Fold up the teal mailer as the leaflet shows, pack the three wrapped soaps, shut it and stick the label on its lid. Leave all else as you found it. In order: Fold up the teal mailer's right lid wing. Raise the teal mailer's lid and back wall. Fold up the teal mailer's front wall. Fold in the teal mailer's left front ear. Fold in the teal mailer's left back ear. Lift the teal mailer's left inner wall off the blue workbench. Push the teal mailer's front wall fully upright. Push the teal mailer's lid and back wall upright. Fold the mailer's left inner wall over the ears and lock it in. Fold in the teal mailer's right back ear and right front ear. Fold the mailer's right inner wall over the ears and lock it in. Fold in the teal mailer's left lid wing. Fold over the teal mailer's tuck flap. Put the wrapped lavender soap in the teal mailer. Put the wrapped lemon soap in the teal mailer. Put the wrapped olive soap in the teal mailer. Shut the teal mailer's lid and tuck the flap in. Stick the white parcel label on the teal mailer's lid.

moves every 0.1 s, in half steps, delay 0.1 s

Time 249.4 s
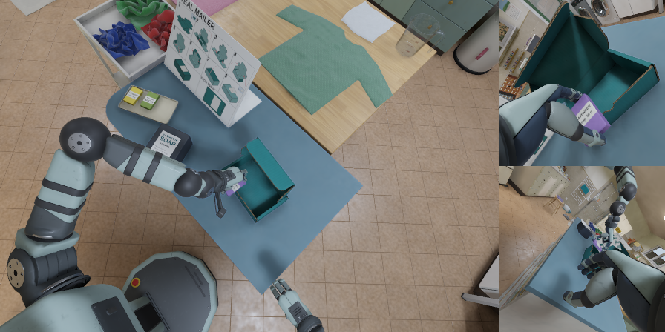C570 R533706226487597521447476581045t513511604i517569605m504568605r490569602e522621153 L505710302500600499418499442072t512502605i520417606m505420605r492464546e426625307

L537510455500506500500
L513504483
hold
L494498502
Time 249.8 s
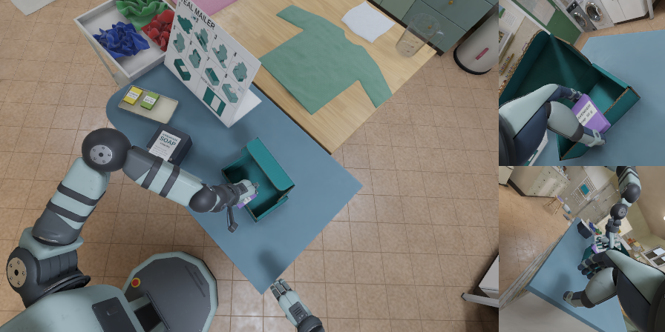C570 R533706226487597521447476581045t513511604i517569605m504568605r490569602e522621153 L509711298499600499417499444071t513502605i520417606m505420606r492464546e432627304

hold
hold
hold
L496498502
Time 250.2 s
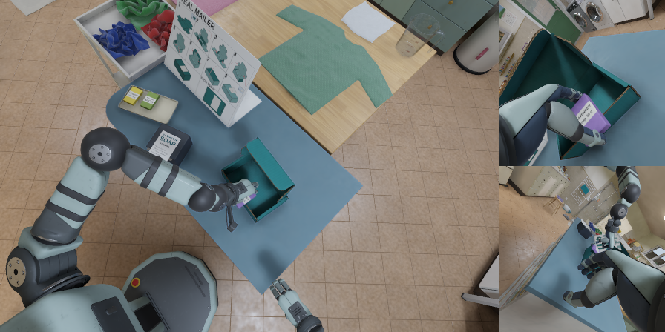C570 R533706226487597521447476581045t513511604i517569605m504568605r490569602e522621153 L508711298500600499417499444071t513502605i520417606m505420606r492464546e432627305

hold
hold
hold
L527504508
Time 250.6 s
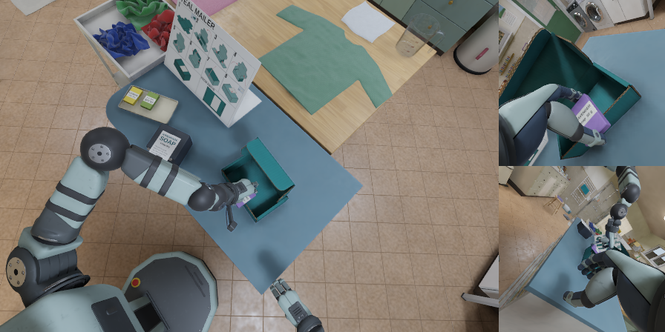C570 R533706226487597521447476581045t513511604i517569605m504568605r490569602e522621153 L509711299500600499417499444071t513502605i520417606m505420606r492464546e432627305

L557508514
L569514517502498500500
L563516516
L541530511500500498500
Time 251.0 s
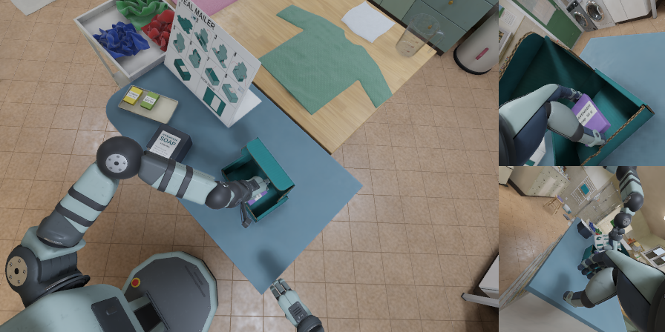C570 R534706226487597521447476581045t513511604i517569605m504568605r490569602e522621153 L521714302499600500418499443071t513502605i520417606m505420606r492464546e441631300

L518546505
L504558502
L500558500
L500550498
